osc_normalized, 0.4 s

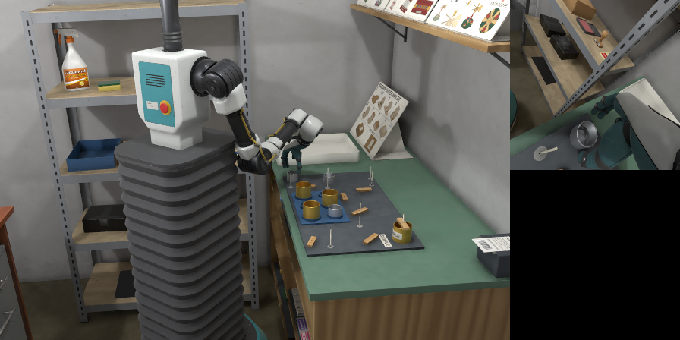R 470 -147 63, 0 0 -100, 33 94 0, 65, tips 15 7 124, 24 87 126, 6 87 125, -10 40 66, -21 39 60. Base. Camera -1217 -1194 850, 75 55 -37, 58 -81 -3

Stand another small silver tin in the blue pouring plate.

[0.002, -0.004, -0.142, 0.000, 0.000, 0.000, -0.13, 0.000, 0.041, 0.000, 0.000, -0.028, 0.000, 0.000, -0.042, 0.000, 0.000, 0.000, 0.000, 0.000, 0.000, 0.000, 0.000, 0.000, 0.000]
